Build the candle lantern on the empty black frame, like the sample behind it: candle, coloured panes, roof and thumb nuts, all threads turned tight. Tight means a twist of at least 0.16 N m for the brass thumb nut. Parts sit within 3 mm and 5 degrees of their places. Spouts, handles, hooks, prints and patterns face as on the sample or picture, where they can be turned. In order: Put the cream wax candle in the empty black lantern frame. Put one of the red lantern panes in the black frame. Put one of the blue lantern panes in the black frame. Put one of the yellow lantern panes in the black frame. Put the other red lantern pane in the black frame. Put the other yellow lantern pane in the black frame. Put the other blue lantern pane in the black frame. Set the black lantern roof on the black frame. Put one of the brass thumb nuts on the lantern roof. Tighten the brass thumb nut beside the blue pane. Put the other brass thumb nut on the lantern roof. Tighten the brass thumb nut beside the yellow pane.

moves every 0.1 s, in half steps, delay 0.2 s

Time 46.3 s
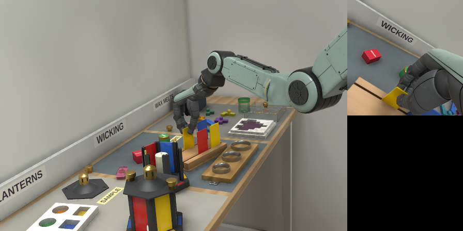C517 R502617586495600504428493570001t519545649i531565650m508565650r486549580e575566492

Rt501511496i499497498m500496497r500500496
Rt502516495i499496498m499494497
R500498500i499494498r500500496
R500492500t501513496r500500497
R500482500m500493497r500500497
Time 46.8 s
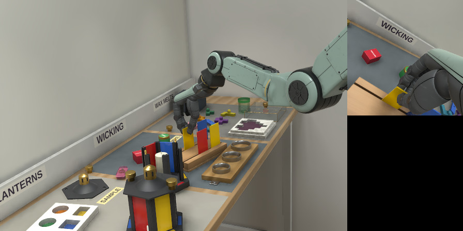C517 R502617586495600504428494570000t519548648i531565650m508565649r486549576e575566492

R500464500499498498500r500501497
R500444500499494498500r500501497
R501424502500484500500
R500412500500476500500r500501497
R498404497500470500500
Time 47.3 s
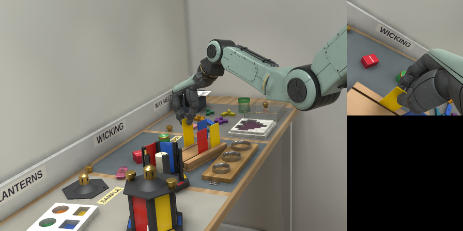C517 R502604586496600504424494565000t519547648i531565650m508565649r486550571e574564494

R494408490498466501500
R482430471498466501500r500501498
R467456448499466498500
R454478427499466498500
R446492414498466501500
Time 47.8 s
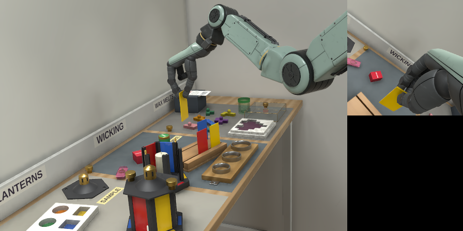C517 R498584579495600503408494539000t519547648i531565650m508565649r486551567e572557500

R445500409498466501500
R445500409499464498500
R445502409497464499500
R446500411498466501500
R446500411498468501500
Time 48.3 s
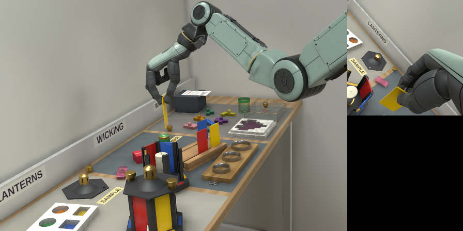C517 R483583554494600501400494506000t519547648i531565650m508565649r486551567e565559493

R447502415498468501500
R457508432500474500500
R470510453500482500500
R486512474497490499500
R495510492498496501500
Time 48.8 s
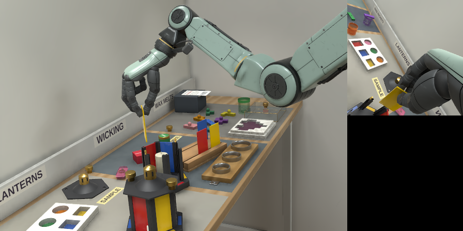C517 R471584534494600500402494480000t519548648i531565650m508565649r486551567e558560487

R499506498
hold
hold
R501504502498500501500
R503510501498498501500
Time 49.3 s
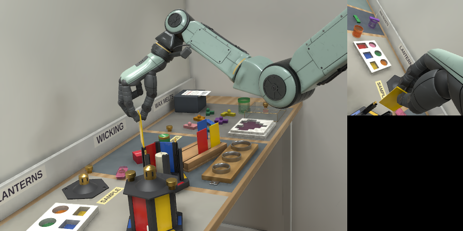C517 R470586532494600499403494479000t519547648i531565650m508565649r486551567e558560486

R503514501498498501500
R503518501497498502500
R503518501
R503520501
R503526501
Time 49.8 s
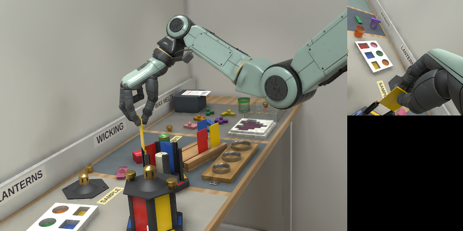C517 R471590532493600497403492477000t519547648i531565650m508565649r486551567e559561487

R500536500
R500548500
R500558500
R500560500
R500558500
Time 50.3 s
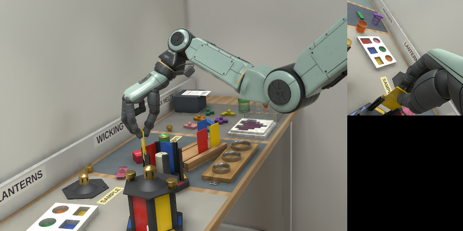C517 R471601532493600496403492477000t519548648i531565650m508565649r486551567e561563485

R502548499
R502536499
R500520500
R500510500
hold
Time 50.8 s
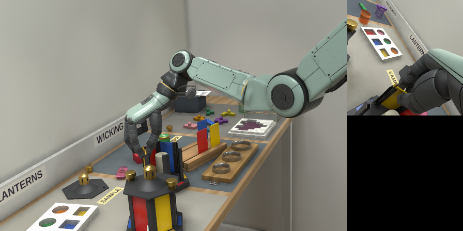C517 R471613532493600496403492477000t519548648i531565650m508565649r486551567e562565484

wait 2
R500500500t501506498i499497499m500497499
R500502500t501500500i500499500m500499500
Rt500499500i500501500m500501500
hold
Rt500499500i500501500m500501500
R500500500i500502500m500501500
R500492500t500495500i500505500m500505500r500500501
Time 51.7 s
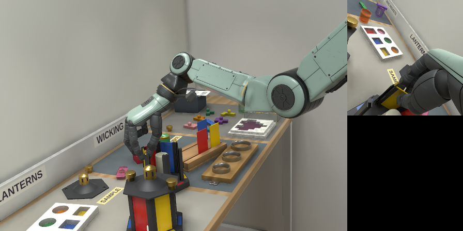C517 R471614532493600497403492477002t520545648i531566650m508566650r486551567e562565484

R500482500t500494500i500506500m500507500r500498506
R500468500500502500500i500505500r500497508
R501454502500508500500i500503500r500497508
R511452510500518500500r500499506
R523458521500526500500r500500504
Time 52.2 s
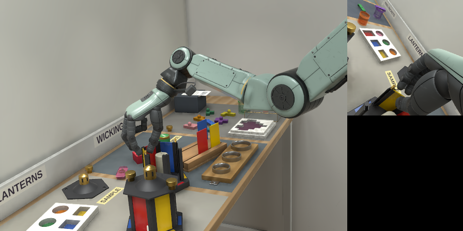C517 R471607533492600497402492480014t519539648i531573650m508573650r486548575e562565484

R537474536499530498500
R547488548501534497500
R553498554502534499500r500500501
R557500556500534500500
R557500556500534500500
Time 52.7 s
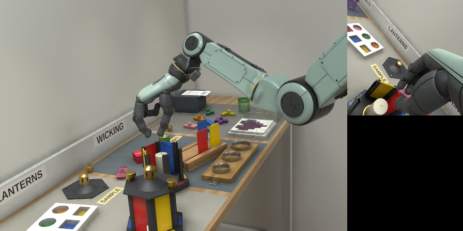C517 R482601543493600500401493510015t520539648i531573650m508573650r486548579e569570482

R555500557501534497500
R555500557501534497500
R557502556502534499500
R557502556502534499500
R555500557501534497500
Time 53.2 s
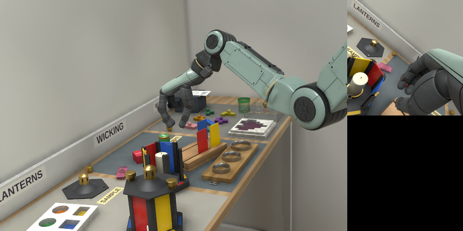C517 R498601560493600502409493542015t520539648i531573650m508573650r486548580e577574483

R554500556501534497500
R551506551502532499500
R539520539502524499500
R526532526502516499500
R513536513
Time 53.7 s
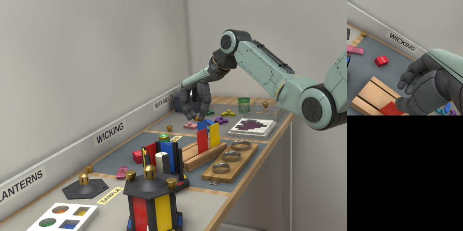C517 R512603574495600503426494567015t520539648i531573650m508573650r486548580e581574485

R504530502
R500514500
hold
hold
hold
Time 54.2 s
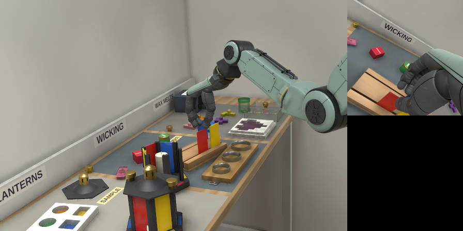C517 R513609576495600504428494569015t520539648i531573650m508573650r486548580e582575484

hold
R500504500
R500510500
R500518500
R498522501
R499524498
R499524498
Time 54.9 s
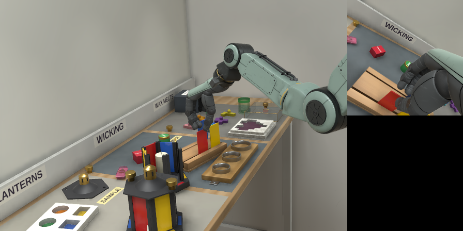C517 R513612576495600504428494569015t520539648i531573650m508573650r486548580e582576483

R500518500
R500512500
hold
hold
R500500500t500501500i500499500m500498500
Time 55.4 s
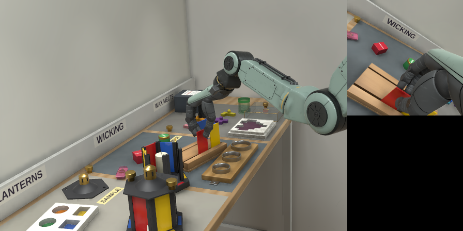C517 R513617576495600504428494569015t520539648i531573650m508573650r486548580e583576483

Rt500504500i500496500m500495500
hold
Rt500504500i500495500m500495500
Rt500504500i500495500m500495500
Ri500495500m500495500
Rt500504500i500495500m500495500
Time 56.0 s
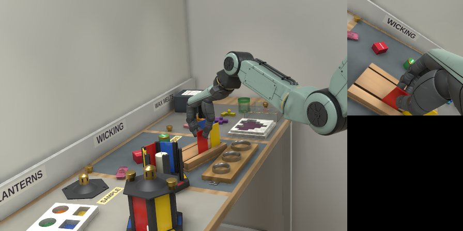C517 R513617576495600504428494569005t520543648i531568650m508568650r486548580e583576483

Rt500501499i500499499m500499499
Rt501507498i499498499m499497498r500500498
Rt501513496i498496498m499495497r500500496
Rt501514495i498494498m499493497
R500492500t501514495i499493497m499492496r500500496
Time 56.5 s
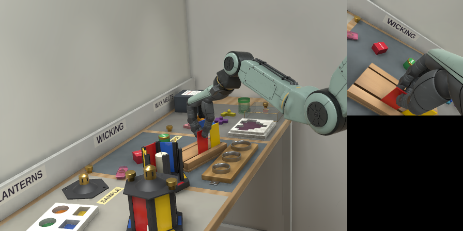C517 R513617576495600504428494569000t520546648i531565650m508564650r486548579e583576483

R500482500r500500497
R500466500i499494498r500500497
R500452500r500501497
R500434500500502500500
R500420500r500501497
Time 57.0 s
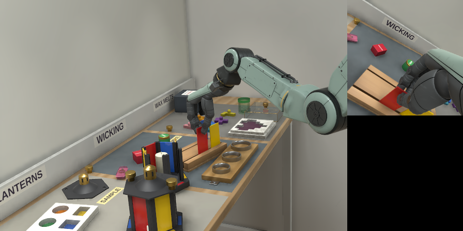C517 R513611576495600504428494569000t520547648i531564650m508564650r486548573e582576484

R499410498499502498500
R497410495m500493497r500501497
R490424480500502500500
R481446462
R470470438499502498500r500502499
